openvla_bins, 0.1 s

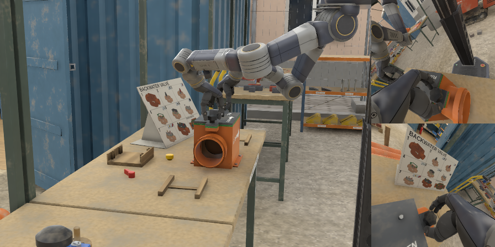R 163 -80 1952, -1 98 21, -46 -19 87, 42, tips 16 19 125, 24 75 126, 6 76 125, -10 41 57, -22 40 52. L 98 -28 1709, 0 98 22, -84 11 -53, 41, tips 17 -18 124, 24 -73 126, 7 -75 125, -10 -41 57, -22 -41 52. Base. Camera 544, 0 -98 -21

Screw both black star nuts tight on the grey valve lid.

128 128 128 128 87 119 126 128 129 128 128 128 128 128 128 128 128 128 128 128 128 131 128 128 128 127 88 119 125 128 128 128 128 128 128 128 128 128 128 128 131 129 129 131 128 128 128
